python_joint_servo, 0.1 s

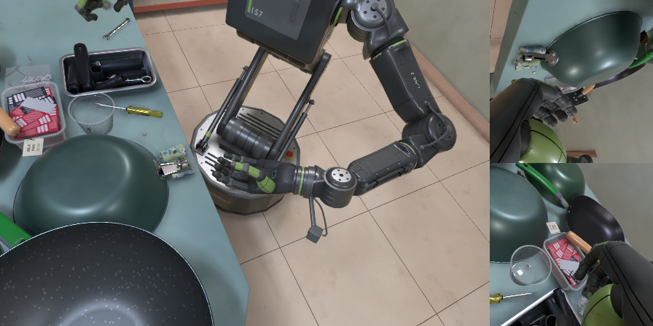R joints 124 77 -96 134 81 -90 65, 381 -295 266, 0 0 -100, 98 -18 0, 30, tips 17 15 109, 16 75 108, 6 44 75, -10 40 66, -21 39 60. L joints 50 56 -57 95 144 -42 115, 537 129 208, 39 -81 45, 3 50 87, 52, tips 15 -14 125, 21 -80 125, 4 -81 125, -12 -81 122, -28 -84 110. Torso joints 274. Camera 849 244 750, -53 -15 -83, -48 86 16
right.servo_j([2.170, 1.345, -1.676, 2.331, 1.409, -1.563, 1.138])
right.gripper.move(0.030)
right.move_thumb(0.017, 0.015, 0.109)
right.move_index(0.016, 0.075, 0.108)
right.move_middle(0.006, 0.044, 0.075)
right.move_ring(-0.010, 0.040, 0.066)
right.move_little(-0.021, 0.039, 0.060)
left.servo_j([0.879, 0.984, -0.990, 1.660, 2.516, -0.726, 2.000])
left.gripper.move(0.052)
left.move_thumb(0.015, -0.014, 0.125)
left.move_index(0.021, -0.080, 0.125)
left.move_middle(0.004, -0.081, 0.125)
left.move_ring(-0.012, -0.081, 0.122)
left.move_little(-0.028, -0.084, 0.110)
torso.move(0.274)

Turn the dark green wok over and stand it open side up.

right.servo_j([2.084, 1.153, -1.702, 2.356, 1.318, -1.581, 1.430])
right.gripper.move(0.023)
right.move_thumb(0.016, 0.019, 0.110)
right.move_index(0.017, 0.068, 0.106)
right.move_middle(0.006, 0.043, 0.073)
right.move_little(-0.021, 0.039, 0.059)
left.servo_j([0.870, 0.942, -0.994, 1.610, 2.507, -0.734, 1.975])
left.gripper.move(0.047)
left.move_thumb(0.015, -0.018, 0.125)
left.move_index(0.021, -0.076, 0.125)
left.move_middle(0.004, -0.078, 0.125)
left.move_ring(-0.012, -0.079, 0.122)
left.move_little(-0.028, -0.081, 0.110)
